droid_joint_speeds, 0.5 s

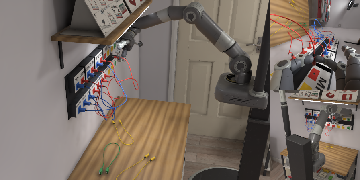R joints -9 41 -18 74 -74 -103 94, 726 218 1223, 4 88 -47, -4 48 88, 3, tips 0 -16 157, 30 94 176, 0 9 160, -30 96 176. Torso joints 825. Base. Camera -7 1846 1852, 32 -85 -42, -93 -36 1

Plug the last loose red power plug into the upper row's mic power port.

[-0.01, 0.03, -0.01, -0.08, -0.04, -0.01, 0.05, 1.00, 0.000, 0.000, 0.000, 0.000, 0.000, 0.000, 0.000, 0.000, 0.000, 0.000, 0.000, 0.000, 0.000, 0.000, 0.000, 0.000]
